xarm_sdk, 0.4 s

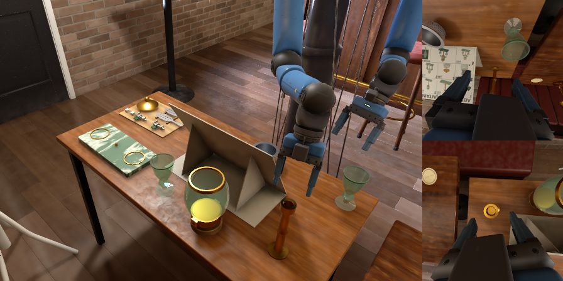R 629 -238 985, 34 -17 -93, -45 -89 0, 74. L 412 -19 979, 36 -43 -83, 78 62 1, 94. Base. Camera 1216 -442 1551, -80 -1 -59, -2 100 2
right.set_servo_cartesian([628.9, -237.8, 985.0, -180.0, -22.2, -26.5])
right.set_gripper_position(669)
left.set_servo_cartesian([412.2, -19.5, 978.9, 179.2, 34.1, 128.0])
left.set_gripper_position(850)
base.move(0.0, 0.0, 0.0)

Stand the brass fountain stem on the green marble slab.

right.set_servo_cartesian([635.9, -241.0, 967.0, -180.1, -22.0, -26.5])
left.set_servo_cartesian([412.3, -19.6, 978.9, 179.2, 34.2, 127.9])
